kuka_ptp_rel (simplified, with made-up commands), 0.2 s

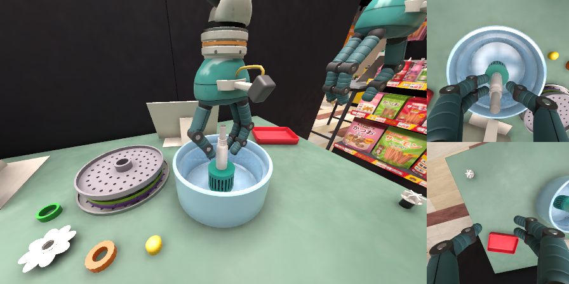R joints 72 87 -49 114 96 -92 -44, 419 -330 194, 0 0 -100, 0 100 0, 55, tips 0 -36 146, 12 35 147, -12 35 147. L joints 100 23 -79 90 -93 84 -163, 416 -73 105, 0 0 -100, -34 94 0, 28, tips 0 22 145, 12 -22 146, -12 -22 146. Torso joints 459. Base. Head -11 30. Camera 196 -17 250, 85 -16 -50, -19 -98 0

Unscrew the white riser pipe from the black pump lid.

R: GRIP(55.0)
L: PTP_REL {A1 -0.68, A2 -0.27, A3 -0.61, A4 -0.21, A5 -0.71, A6 -0.69, A7 -0.03}
L: GRIP(21.0)
L: SET_thumb({thumb_x 0.0, thumb_y -1.4, thumb_z -0.2})
L: SET_index({index_x 0.0, index_y 1.1, index_z -0.1})
L: SET_middle({middle_x 0.0, middle_y 1.2, middle_z -0.1})
